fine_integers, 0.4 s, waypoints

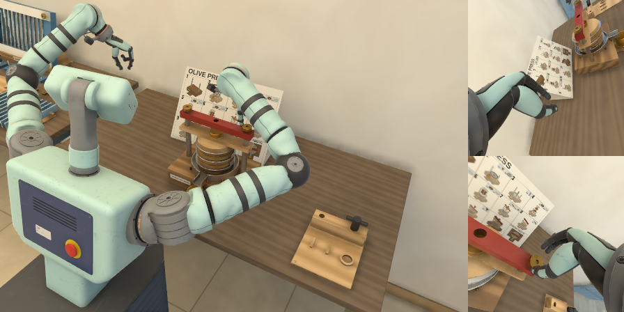R 552 -200 1082, 0 0 -100, 98 -19 -1, 38, tips 13 14 105, 20 65 106, 6 65 106. L 579 302 1119, -1 0 -100, -65 76 1, 6, tips 13 -26 104, 13 -53 105, 6 -36 62. Base. Camera -354 -600 1720, 71 34 -62, 47 -88 5
55217,-19995,108211,-24172,-19987,32,3798,1264,1420,10469,1966,6470,10556,569,6486,10554,57941,30245,111861,10849,-29405,-86,635,1316,-2573,10426,1275,-5299,10528,567,-3638,6243,0,0,0

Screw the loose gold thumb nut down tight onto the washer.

55273,-20318,108021,-18921,-25038,-9,3806,1290,1431,10446,1962,6478,10554,561,6452,10575,57937,30256,111860,10848,-29396,-83,682,1317,-2560,10426,1260,-5300,10524,562,-3628,6241,-22,-5,-2
